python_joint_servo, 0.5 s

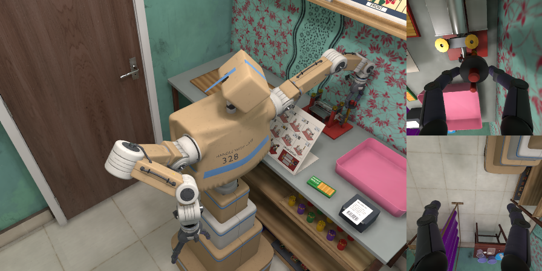R joints -13 134 16 133 -56 28 64, 274 -383 229, 0 0 -100, 0 100 0, 126, tips 0 -74 146, 0 74 147. L joints -16 119 -76 55 11 62 11, 100 797 188, 0 0 -100, 9 100 0, 51, tips 0 34 146, 0 -33 147. Torso joints 503. Base. Camera 779 -690 1345, -58 42 -69, 60 80 -2
right.servo_j([-0.229, 2.338, 0.280, 2.324, -0.982, 0.480, 1.112])
right.gripper.move(0.126)
right.move_thumb(0.000, -0.074, 0.146)
right.move_index(0.000, 0.074, 0.147)
left.servo_j([-0.285, 2.073, -1.330, 0.966, 0.196, 1.077, 0.199])
left.gripper.move(0.051)
left.move_thumb(0.000, 0.034, 0.146)
left.move_index(0.000, -0.033, 0.147)
torso.move(0.503)
base.move(0.000, 0.000, 0.000)

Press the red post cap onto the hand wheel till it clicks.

left.servo_j([-0.274, 2.075, -1.318, 0.971, 0.149, 1.079, 0.265])
left.gripper.move(0.034)
left.move_thumb(0.000, 0.021, 0.143)
left.move_index(0.000, -0.015, 0.143)
